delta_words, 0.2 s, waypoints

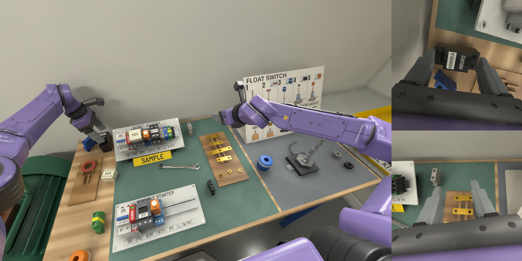R 99 405 472, -36 64 68, 89 0 46, 46. L -415 504 465, 20 98 7, 32 0 -95, 71. Base. Camera 585, 0 72 69, 100 0 0

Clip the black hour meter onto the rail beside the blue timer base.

R right 0 L down 16 B500500500
